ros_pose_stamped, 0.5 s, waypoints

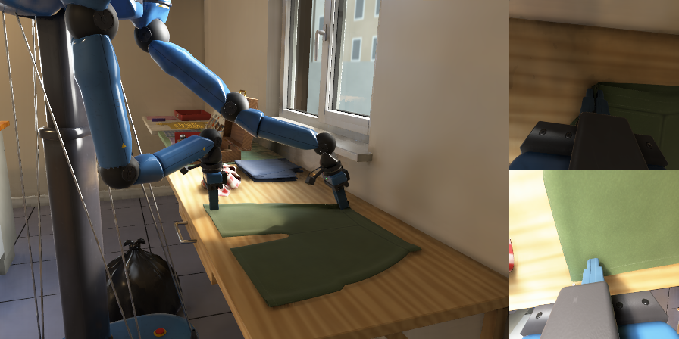R 307 84 816, 4 5 -100, 33 -94 -4, 0. L 736 146 819, 35 10 -93, 28 -96 0, 6. Base. Camera 518 -1161 1264, -6 97 -25, 100 7 2
right_pose: {position: {x: 0.3066, y: 0.0838, z: 0.8159}, orientation: {x: -0.985, y: -0.169, z: -0.026, w: 0.023}}
right_gripper: {position: 0.0000}
left_pose: {position: {x: 0.7360, y: 0.1456, z: 0.8194}, orientation: {x: -0.973, y: -0.141, z: -0.181, w: 0.024}}
left_gripper: {position: 0.0061}
base: {forward: 0.0000, left: 0.0000, turn_left: 0.000}

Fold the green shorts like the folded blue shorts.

right_pose: {position: {x: 0.3094, y: 0.0868, z: 0.8260}, orientation: {x: -0.986, y: -0.169, z: -0.003, w: 0.005}}
right_gripper: {position: 0.0170}
left_pose: {position: {x: 0.7365, y: 0.1455, z: 0.8161}, orientation: {x: -0.973, y: -0.141, z: -0.180, w: 0.023}}
left_gripper: {position: 0.0062}
base: {forward: 0.0000, left: -0.0001, turn_left: 0.000}
